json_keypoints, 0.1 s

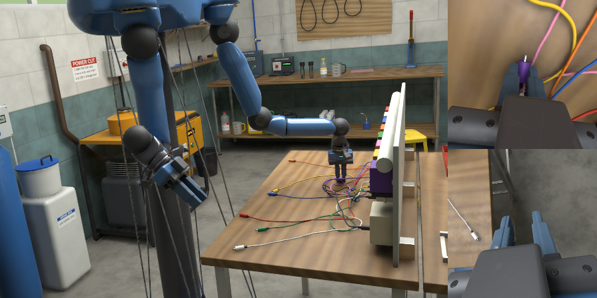R 392 -387 252, 65 20 -73, 30 -95 0, 28. L 415 471 18, -3 5 -100, 87 49 0, 14. Base. Camera 1127 -1192 681, -60 76 -27, 80 59 -10
{"right": {"points": [314.3, -411.7, 339.9, 385.1, -364.3, 252.0, 399.5, -410.6, 252.1]}, "left": {"points": [419.3, 464.9, 138.1, 429.8, 479.6, 18.3, 400.7, 463.1, 18.4]}, "base": [0.0, 0.0, 0.000]}

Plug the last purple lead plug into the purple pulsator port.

{"right": {"points": [314.2, -411.7, 339.9, 385.0, -364.3, 252.1, 399.5, -410.5, 252.1]}, "left": {"points": [419.2, 463.7, 145.4, 423.9, 475.1, 25.6, 406.4, 465.3, 25.7]}, "base": [0.0, -0.1, 0.000]}
